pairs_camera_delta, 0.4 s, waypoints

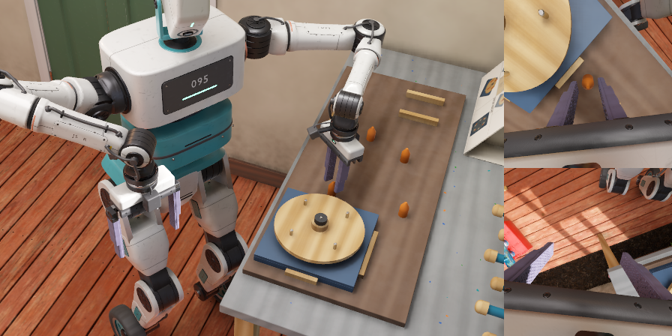R -229 150 1485, -4 73 68, 79 -40 47, 128. L 218 37 1800, -5 73 68, -49 -62 62, 38. Base. Camera 1312, 4 -73 -68

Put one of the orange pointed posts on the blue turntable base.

R: position x=+0 y=+0 z=+0 | L: position x=-1 y=+17 z=+16 rotation rx=-0.4 ry=+0.2 rz=-0.2 grip=-12 | base forward=+0 left=+0 turn_left=+0.0
